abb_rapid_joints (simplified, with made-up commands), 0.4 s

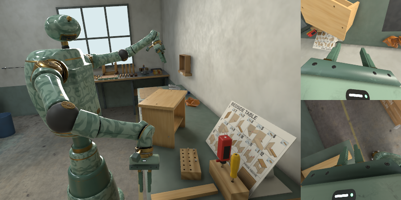R joints 63 58 -90 87 84 -96 -17, 420 -468 923, -4 -42 -91, -100 10 0, 19. L joints 93 45 -58 60 131 -119 39, 592 348 1302, 29 -36 -89, 35 90 -25, 60. Torso joints 460. Base. Camera 458 -962 1443, 1 95 -32, 100 -3 -7
T_ROB_R: MoveAbsJ [62.7,58.5,-90.4,87.1,84.0,-96.2,-16.9], v10, fine, tool0;
T_ROB_R: g_MoveTo 18.8;
T_ROB_L: MoveAbsJ [93.2,45.0,-57.9,60.1,130.6,-118.9,38.5], v10, fine, tool0;
T_ROB_L: g_MoveTo 59.8;
Set_torso [459.7];
Set_base [0.0,0.0,0.0];

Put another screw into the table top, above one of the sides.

T_ROB_R: MoveAbsJ [62.7,58.6,-90.4,87.2,84.0,-96.1,-16.9], v500, fine, tool0;
T_ROB_L: MoveAbsJ [93.3,45.1,-57.9,60.4,130.7,-118.9,38.8], v400, fine, tool0;
Set_base [33.5,4.5,12.3];
